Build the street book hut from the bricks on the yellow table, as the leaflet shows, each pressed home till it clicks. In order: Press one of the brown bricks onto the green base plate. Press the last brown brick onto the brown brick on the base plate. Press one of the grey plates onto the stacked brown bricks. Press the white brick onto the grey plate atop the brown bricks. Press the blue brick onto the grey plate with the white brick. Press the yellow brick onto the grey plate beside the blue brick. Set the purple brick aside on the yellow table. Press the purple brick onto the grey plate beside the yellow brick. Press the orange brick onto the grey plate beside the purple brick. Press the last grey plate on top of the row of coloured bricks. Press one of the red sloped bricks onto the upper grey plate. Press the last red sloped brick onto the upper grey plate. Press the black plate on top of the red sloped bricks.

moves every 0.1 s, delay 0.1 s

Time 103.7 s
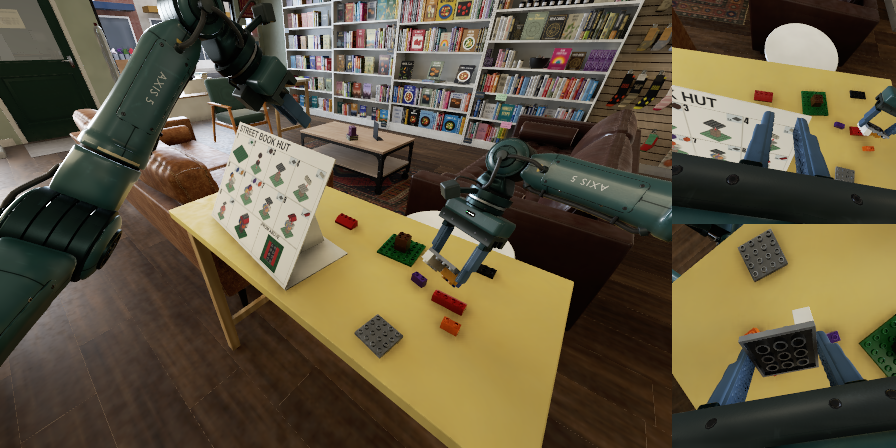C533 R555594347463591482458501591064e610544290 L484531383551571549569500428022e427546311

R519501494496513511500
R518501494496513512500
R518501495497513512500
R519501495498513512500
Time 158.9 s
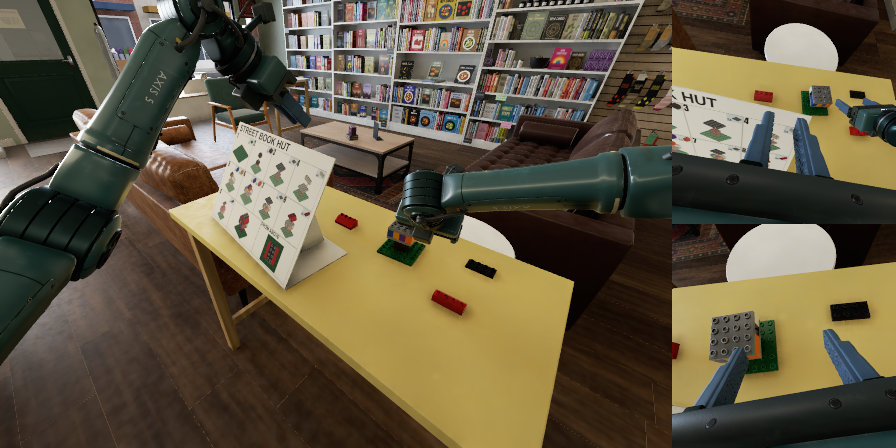C533 R556591371538571559585498447082e592526299 L484531383551571549569500428022e427546311

R514518456500508500500e513500492
R510518460501509499500
R507521468501507499500
R504520479501505500500
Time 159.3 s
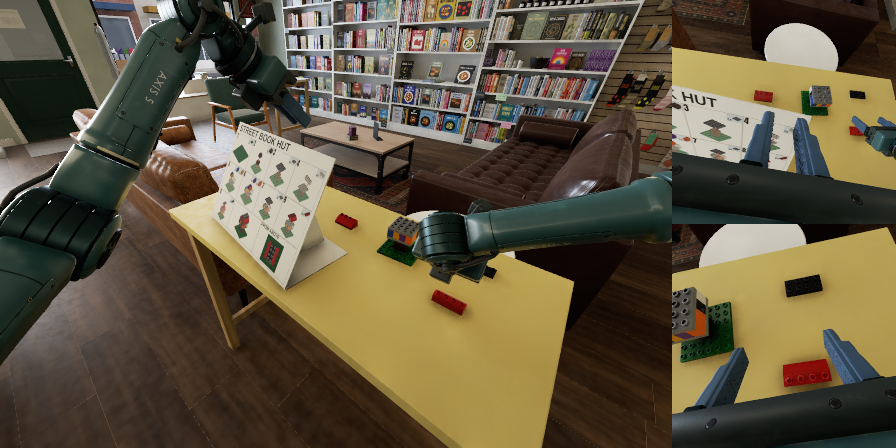C533 R562599353544571556579499439082e599527295 L484531383551571549569500428022e427546311

R502516490
R500510497
hold
hold
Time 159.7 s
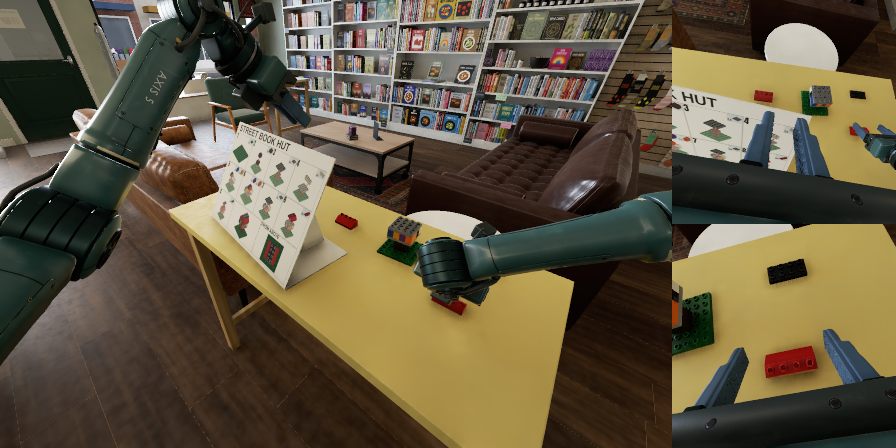C533 R562605349545570555577499437082e600531295 L484531383551571549569500428022e427546311

R500500500
hold
R500502500
R500506500
R500511500
R500514499499500499500
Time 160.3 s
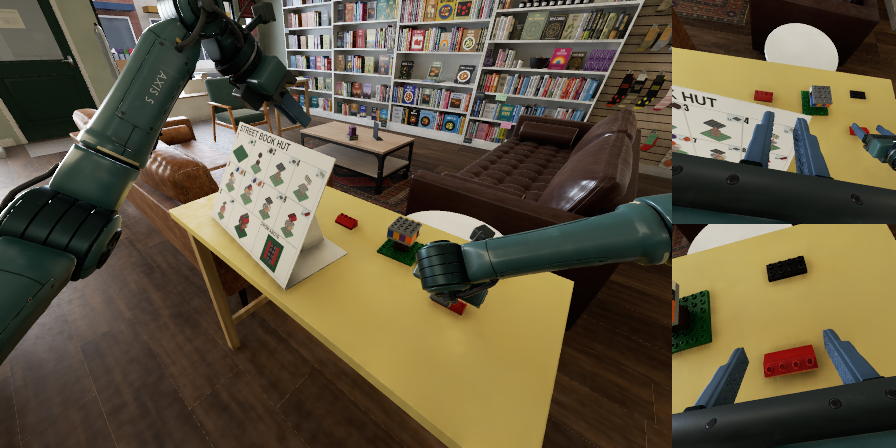C533 R562606349545570554577499437082e600531296 L484531383551571549569500428022e427546311

R499515499
R500515500500500500500
R500513500
R500508500
